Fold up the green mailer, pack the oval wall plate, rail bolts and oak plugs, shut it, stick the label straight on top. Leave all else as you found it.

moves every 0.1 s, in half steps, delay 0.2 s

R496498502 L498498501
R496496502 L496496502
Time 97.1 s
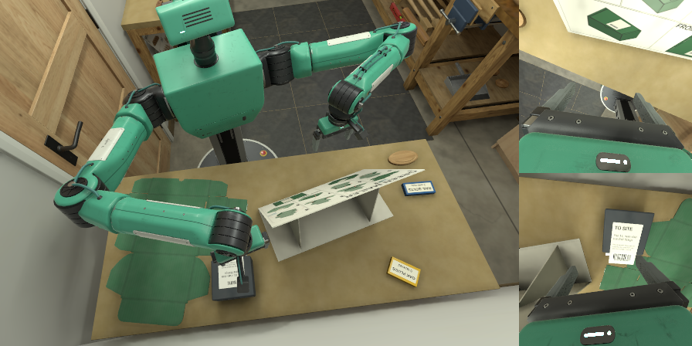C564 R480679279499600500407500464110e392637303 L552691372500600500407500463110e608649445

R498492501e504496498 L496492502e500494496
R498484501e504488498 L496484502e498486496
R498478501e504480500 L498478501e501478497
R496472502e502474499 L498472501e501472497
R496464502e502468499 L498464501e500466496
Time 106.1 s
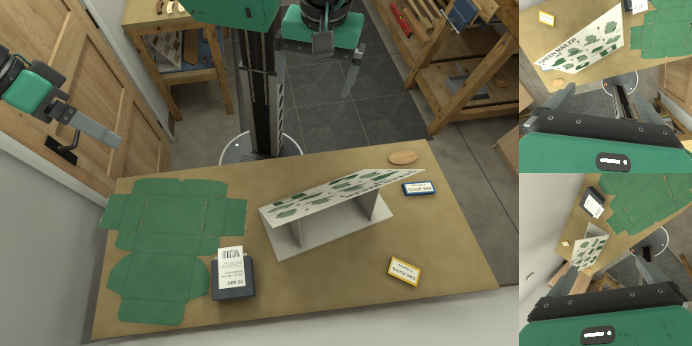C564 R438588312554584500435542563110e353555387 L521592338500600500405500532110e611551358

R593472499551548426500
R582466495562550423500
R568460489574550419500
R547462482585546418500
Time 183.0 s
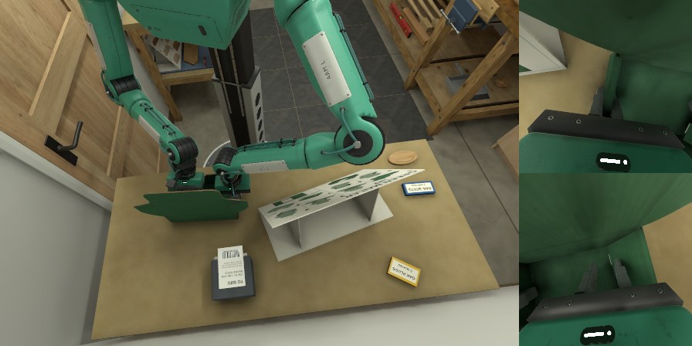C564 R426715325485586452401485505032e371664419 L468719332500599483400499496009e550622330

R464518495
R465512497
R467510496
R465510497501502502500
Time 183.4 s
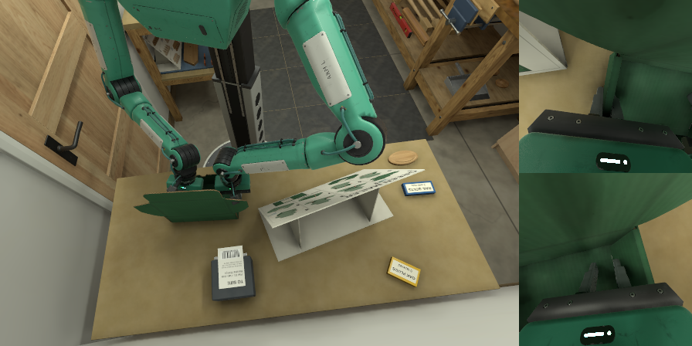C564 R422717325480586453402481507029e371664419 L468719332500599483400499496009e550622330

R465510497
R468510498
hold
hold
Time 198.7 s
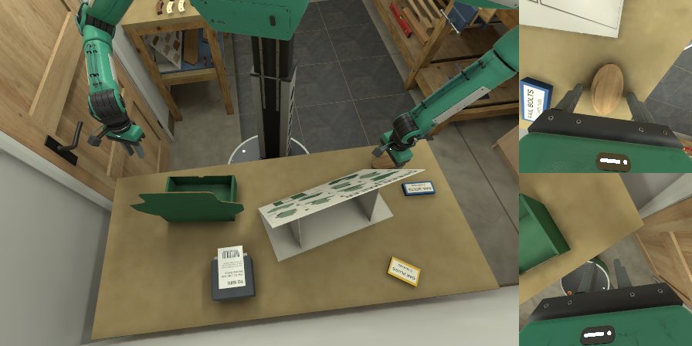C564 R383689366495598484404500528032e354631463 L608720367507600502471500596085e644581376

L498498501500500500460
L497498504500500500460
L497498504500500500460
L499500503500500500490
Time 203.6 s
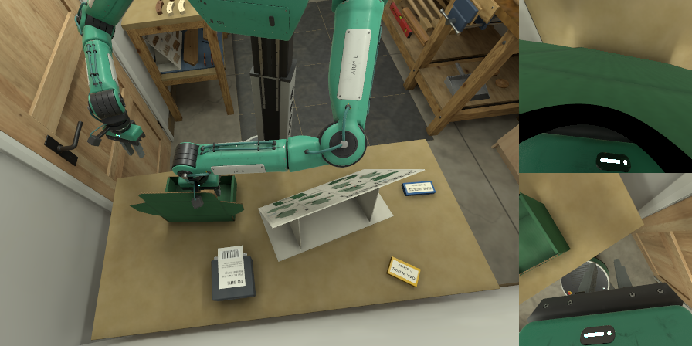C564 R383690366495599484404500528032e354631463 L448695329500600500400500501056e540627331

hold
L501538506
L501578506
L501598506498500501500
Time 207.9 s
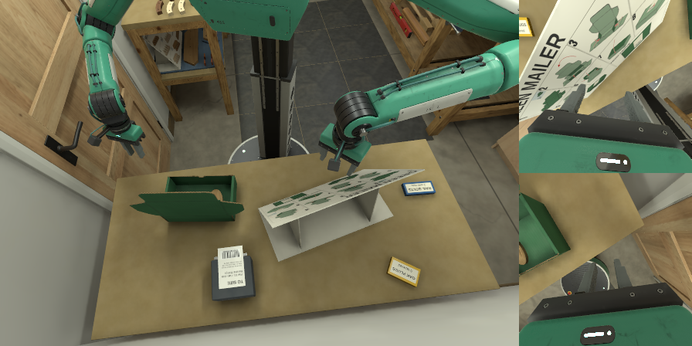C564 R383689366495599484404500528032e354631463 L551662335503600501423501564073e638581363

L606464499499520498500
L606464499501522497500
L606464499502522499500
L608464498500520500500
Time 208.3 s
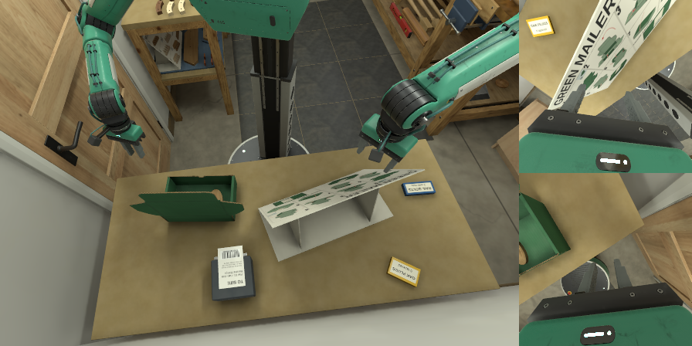C564 R383689366495599484404500528032e354631463 L574654334503600501433501575073e647569385

L607468501499520498500e512468583
L608480502501524497500
L606498503501526497500
L593532508501526497500
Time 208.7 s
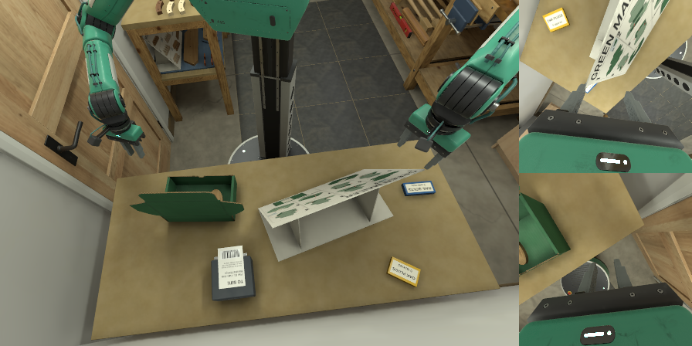C564 R383689366495599484404500528032e354631463 L600647333504600501448501585073e651561403

L576566514501526497500
L553592516499524498500
L537604517500522500500
L527608518500522500500
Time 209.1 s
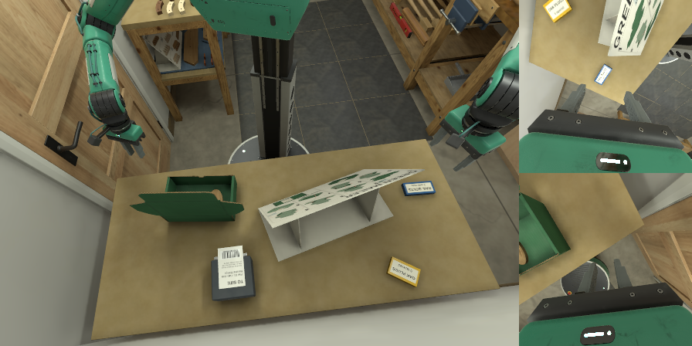C564 R383689366495599484404500528032e354631463 L617660335505600501465501594073e650557406

L525608519499522498500e498528450
L525608519499520498500e496534446
L526604516499520498500e494540443
L527606518501520497500e491544442
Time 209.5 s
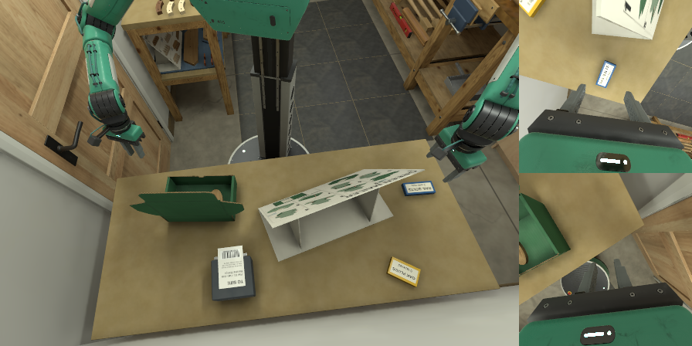C564 R383689366495599484404500528032e354631463 L622680337506600501478500598073e650562397

L524600517499520498500
L515562513
L505520506500504500500
hold
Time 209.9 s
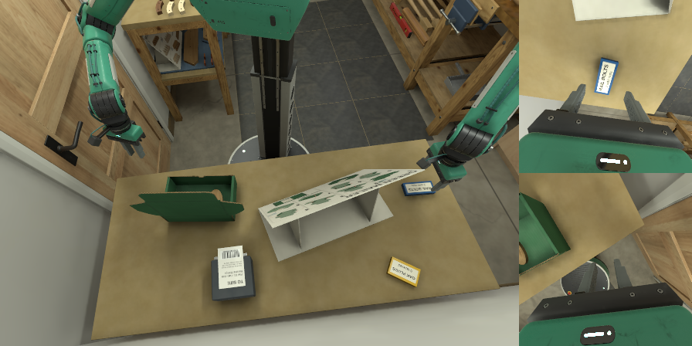C564 R383689366495599484404500528032e354631463 L628702340506600501492500600073e648570387

hold
hold
hold
L496498502
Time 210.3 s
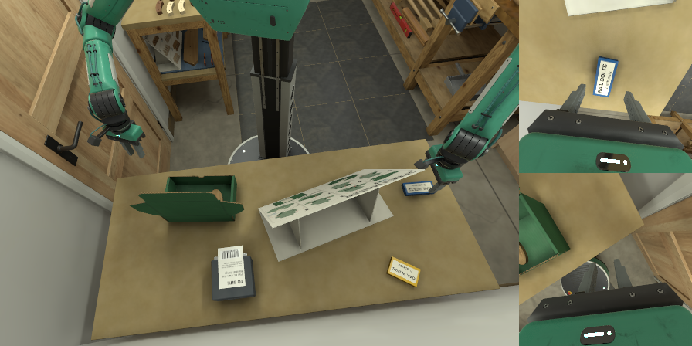C564 R383689366495598484404500528032e354631463 L628703340506600500492500600073e648570387

L495498503
hold
hold
hold
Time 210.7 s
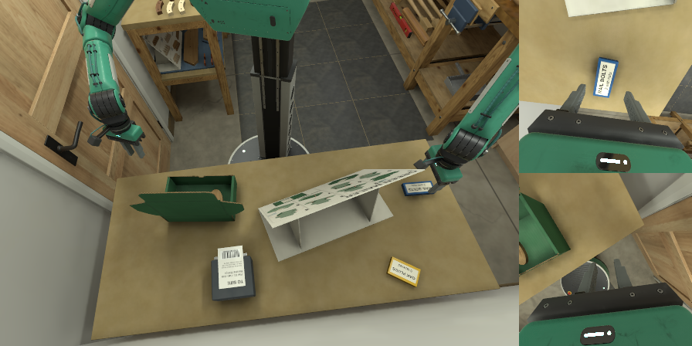C564 R383689366495599484404500528032e354631463 L628703340506600500492500600073e648570387

L502530499499502498500
L505560497499504498500
L505570497
L503562501500502500500
L499546503
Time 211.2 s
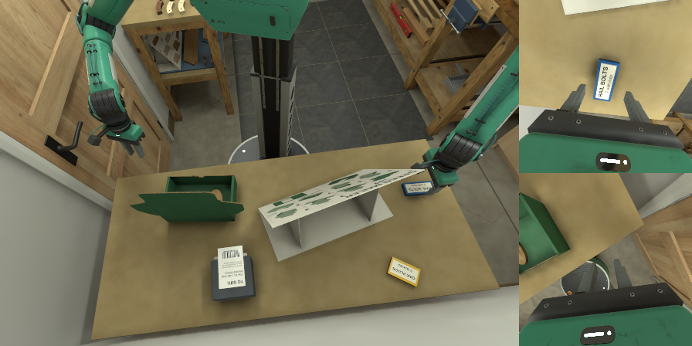C564 R383689366495599484404500528032e354631463 L629713339507600500494500600073e646576380

L500528504
L499512503
hold
hold
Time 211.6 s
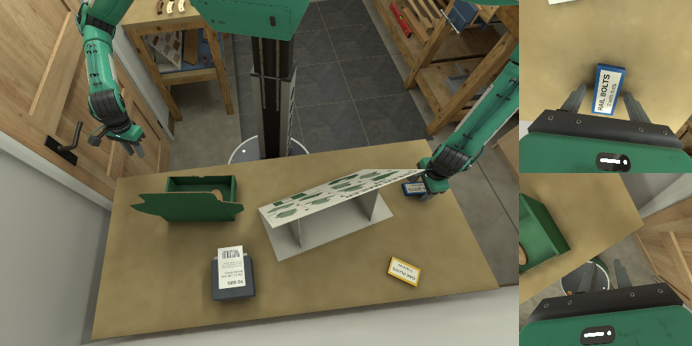C564 R383689366495599484404500528032e354631463 L629720339507600500495500600073e644581376

L499496503499500498460
L499496503499500498460
L497498504500500500460
L497498504500500500460
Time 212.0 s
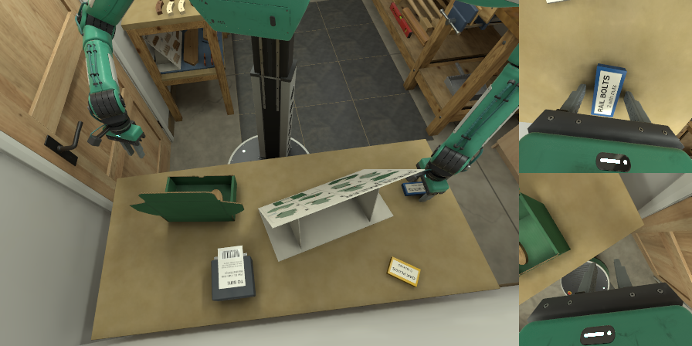C564 R383689366495599484404500528032e354631463 L629720339507600500495500600061e644581376

L499498503500500500490
L499498503500500500490
L499498503500500500490
hold
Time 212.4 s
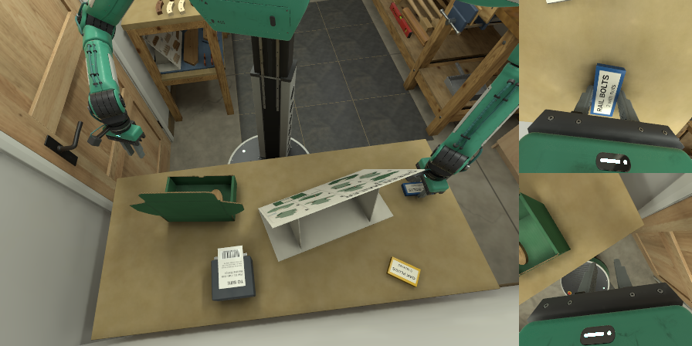C564 R383689366495599484404500528032e354631463 L629720339507600500495500600044e644581376

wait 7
L497452504
L495408503500498500500
L489384501500494500500
L480384496499490503500
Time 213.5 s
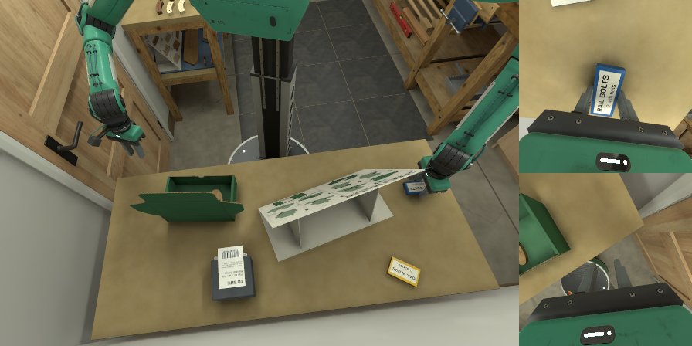C564 R383689366495599484404500528032e354631463 L628708339508600500494500600044e646575381

L475386490499484503500
L473390486500482500500e510466553
L471390487500482500500e508474556
L471388487498482501500
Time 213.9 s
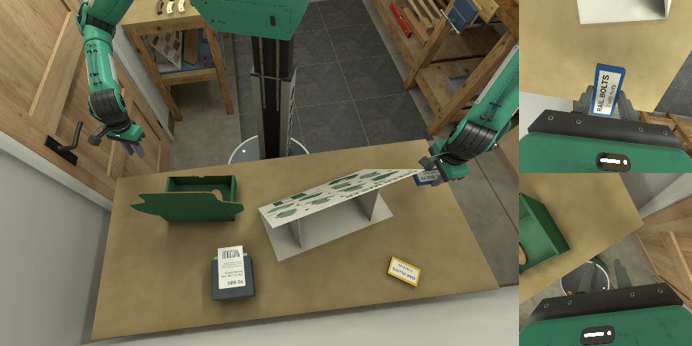C564 R383689366495599484404500528032e354631463 L624685337507600500483501598044e649564394

L471390492501482502500
L470388488501482502500
L467392487500480500500
L459398489498480501500e501500520
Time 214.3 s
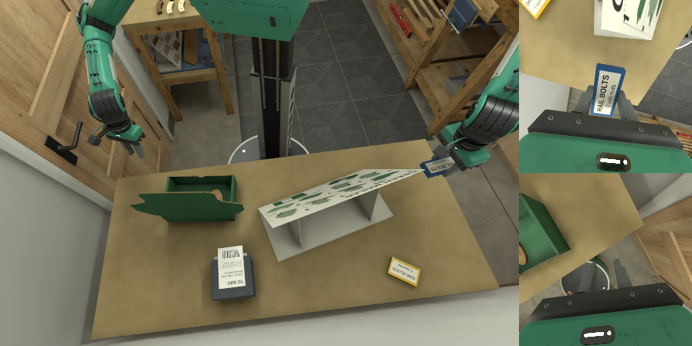C564 R383689366495599484404500528032e354632463 L618662334506600501470501595044e650559405

L437414493498478501500
L414438498499476503500
L397476504501476502500
L390506507500478500500
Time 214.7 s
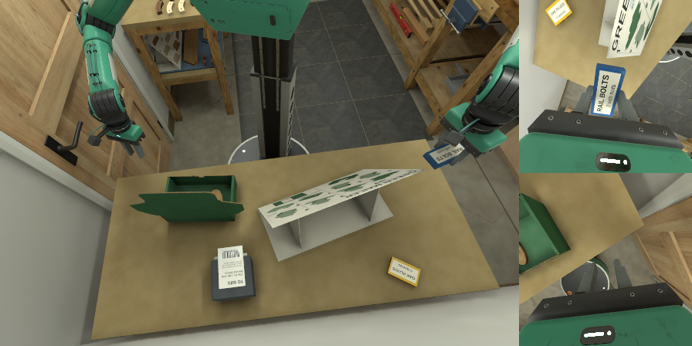C564 R383689366495599484404500528032e354631463 L604646333505600501454502589044e651559407

L389526510500480500500
L392530511498482501500
L393530513499482503500
L391530514499482503500
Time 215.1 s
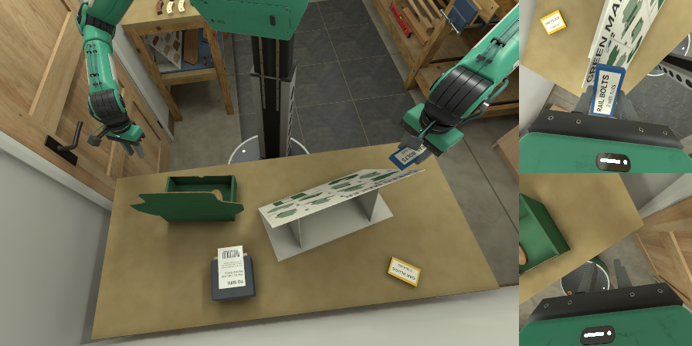C564 R383689366495599484404500528032e354631463 L581652335505600501442502582044e649565391

L391530514500482500500
L390532512500482500500
L390532512498482501500e447560397
L393530513498482501500e437558399
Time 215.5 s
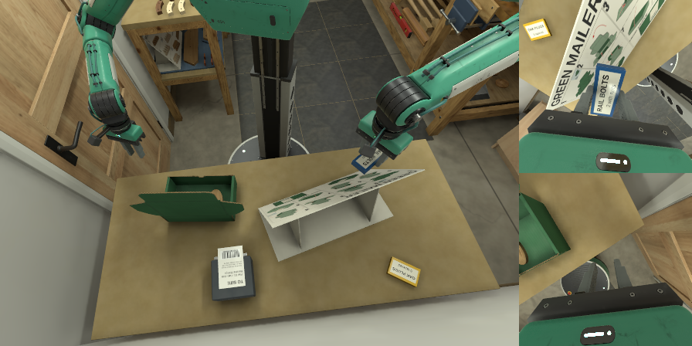C564 R383689366495599484404500528032e354631463 L558659337504600502432502573044e642577370

L393530513498482501500
L393530513499482503500
L393530513501482502500
L390532512500482500500
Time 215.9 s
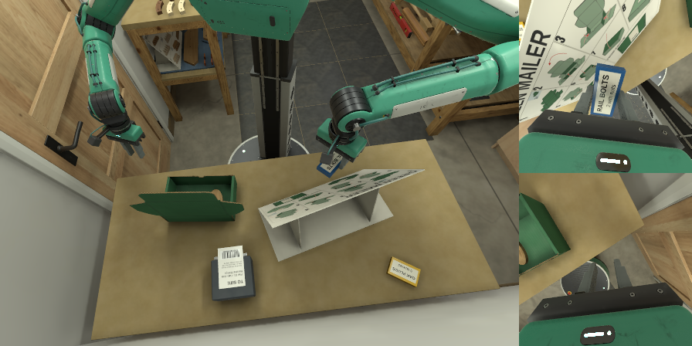C564 R383689366495599484404500528032e354631463 L536666339503600501423502563044e627590351

L390532512498482501500e398562430
L393530513498482501500e399556440
L393530513498482501500e398556452
L391532514498482501500e394558461
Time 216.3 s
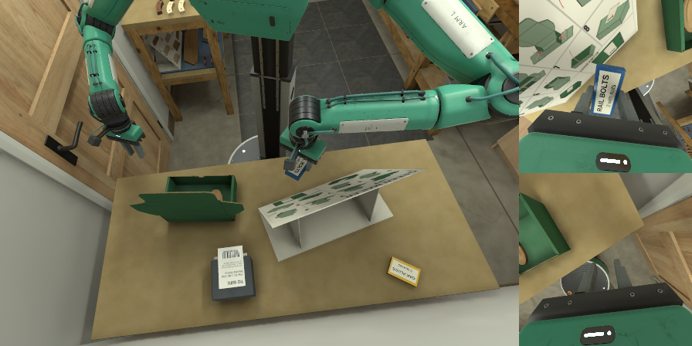C564 R383690366495599484404500528032e354631463 L516672341503600501416502554044e606604336

L392532511498482501500e394554470
L393532513498482501500e395552476
L392530511498482501500e395548485
L393530513499482503500e395544491
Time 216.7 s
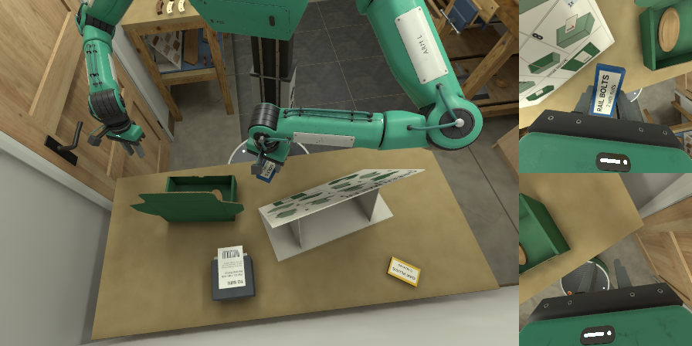C564 R383690366495599484404500528032e354631463 L491680344503600501409502541044e584615330

L392530511499482503500e396538498
L391532509498482501500e394536503
L393528499498482501500e396530506
L393526490498480501500e400524509
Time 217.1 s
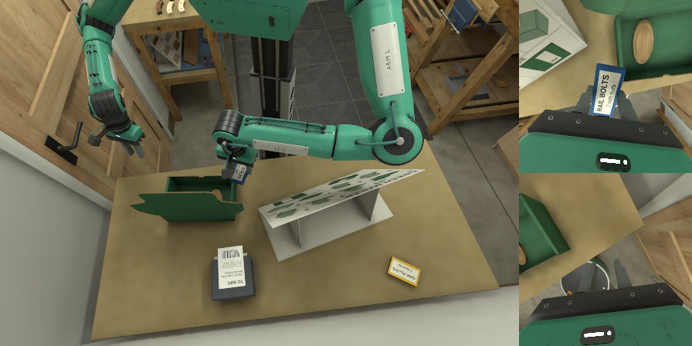C564 R383689366495599484404500528032e354631463 L471686346502600501404502530044e561624329

L393524477497480504500e401516511
L396520466497482504500
L398518456499482503500
L402516450498482501500
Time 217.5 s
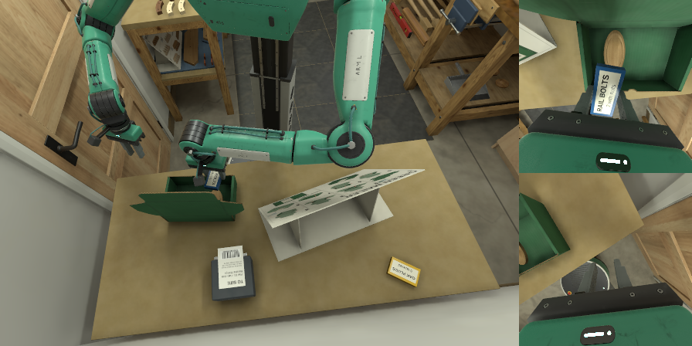C564 R383689366495599484404500528032e354631463 L446692341501600501401501514044e540628332

L402514446496482502500
L409512447496482502500
L446506467
L480500487
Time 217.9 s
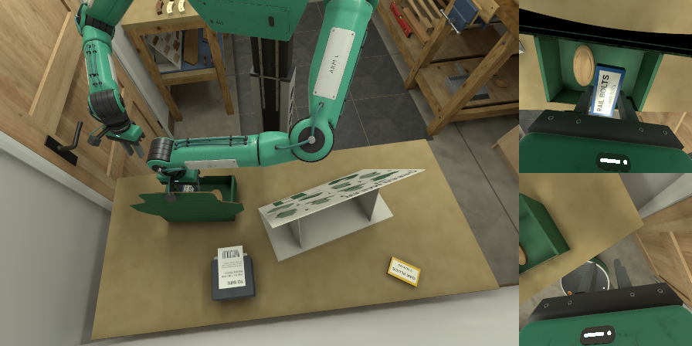C564 R383690366495599484404500528032e354631463 L428695331501600501400501503044e520627337

hold
hold
hold
hold
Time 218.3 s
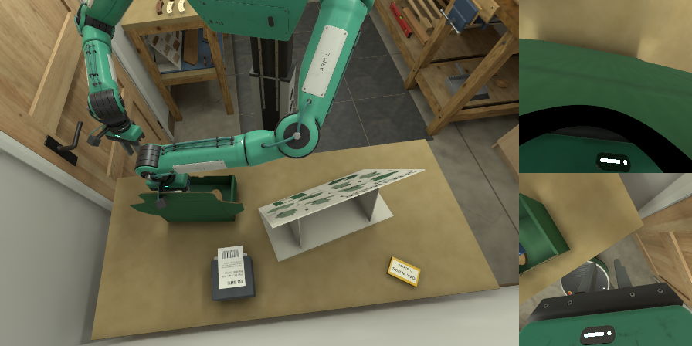C564 R383689366495598484404500528032e354631463 L425695330501600500400501501044e517627338

L502500499
L504500498
hold
hold
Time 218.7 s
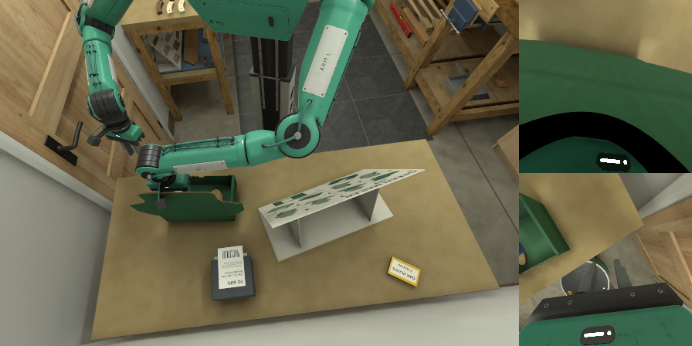C564 R383690366495599484404500528032e354631463 L425696329501600500400501501044e517627338

hold
hold
L499538503501498502500e492508511
L499578503e486520525
L502598504e479530535
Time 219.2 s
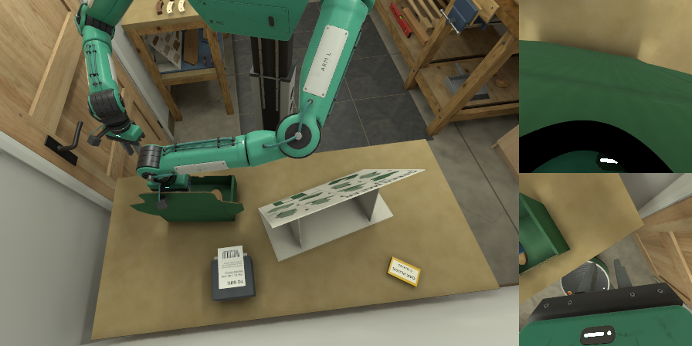C564 R383689366495599484404500528032e354631463 L425698329500600500400500501044e517627338

L501588502e477526536
L502566504e478518528
L501540502498500501515
L501516502
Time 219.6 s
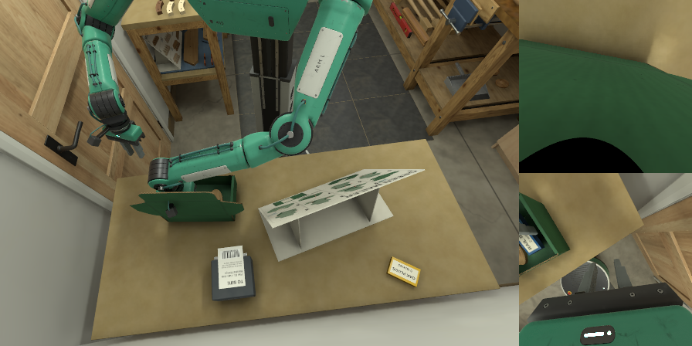C564 R383689366495599484404500528032e354631463 L425717329500600501400500500044e513632345

hold
hold
hold
hold
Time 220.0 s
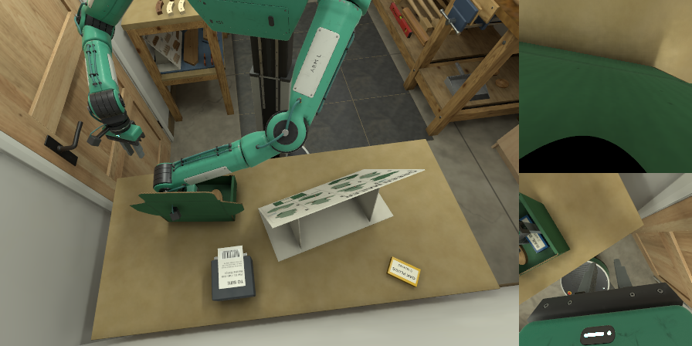C564 R383690366495599484404500528032e354631463 L425719329500600500400500500059e512633346

hold
hold
L502498504
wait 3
L501452502
L502406504
L504382503e527464455
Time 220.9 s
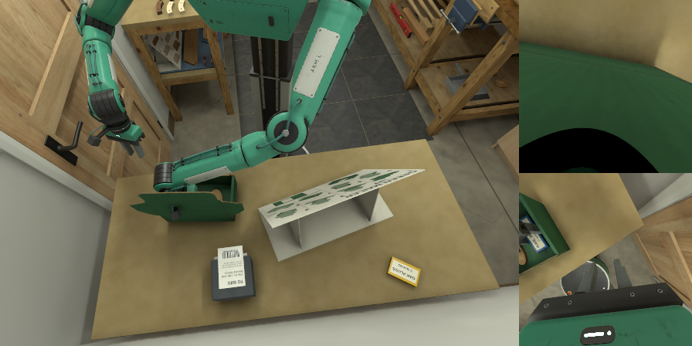C564 R383690366495599484404500528032e354631463 L425713329500600500400500500059e513633345

L512388507500498500522e526464458
L535402521500494500500e546476462
L562420536500488500500
L583434546499486498500
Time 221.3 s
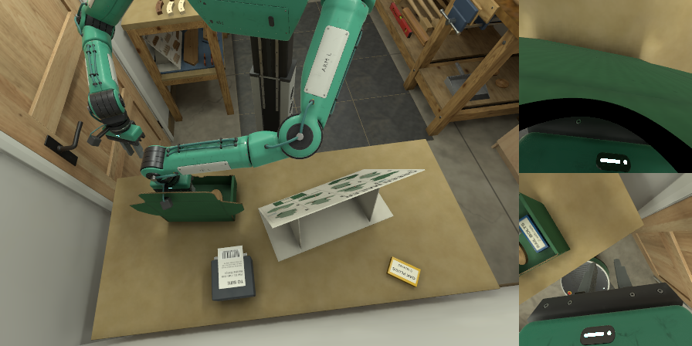C564 R383690366495599484404500528032e354631463 L430691332499600500400499497081e521626336

L589440550499486498500
L593446548501484497500
L594448541501484497500
L598448523501482497500e588490488
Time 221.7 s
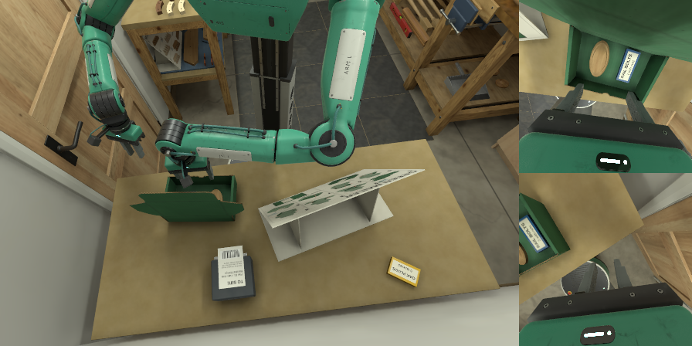C564 R383689366495599484404500528032e354631463 L446680340500600499401499488081e539627332

L601450502499482498500e591482486
L600454477499482498500e595476489
L597460461499484498500e595474493
L595462449501484497500e591468495
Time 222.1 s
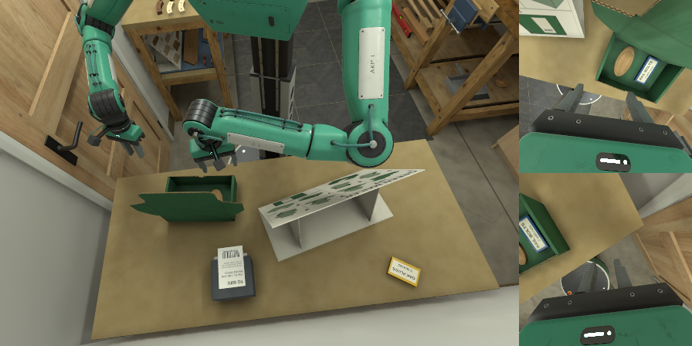C564 R383689366495599484404500528032e354631463 L466670340500600498403500476081e558625329

L592464443501484497500
L590466442499484498500
L589466441499484498500
L589466441499484498500
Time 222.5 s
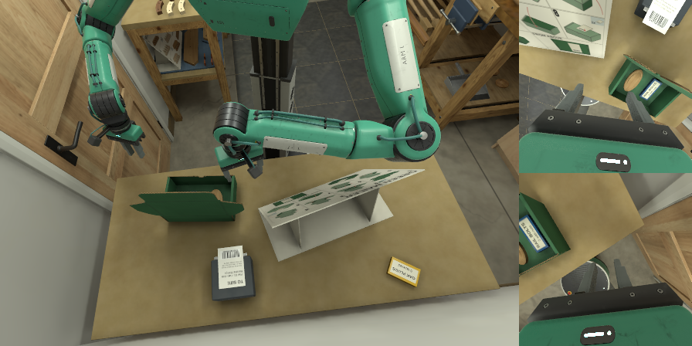C564 R383689366495599484404500528032e354631463 L488662327501600498407500463081e578618329

L589464441499486498500
L589464441497486499500e574456515
L587466442497484499500e569456517
L587466442499484498500e563458520
